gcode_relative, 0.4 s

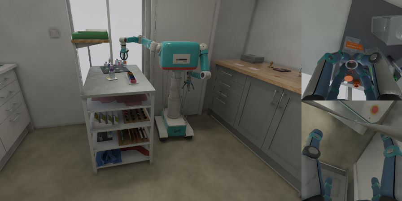R 131 -214 579, -1 0 -100, 98 -21 -1, 126, tips 0 -73 123, 72 0 123, 0 72 123, -72 0 123. L 136 621 971, 0 0 -100, -98 22 0, 17, tips 0 13 122, 14 0 122, 0 -17 123, -16 0 123. Base. Camera -1876 576 1356, 90 -13 -42, -13 -99 2

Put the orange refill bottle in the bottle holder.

T2 G91 G1 X-74.8 Y-26.6 Z33.0 A-0.3 B0.1 C21.3 S2.0
T2 M100 (index) 1.6 -1.0 1.8
T2 M100 (middle) -1.0 0.3 -0.3
T2 M100 (ring) 0.5 -1.0 -0.5
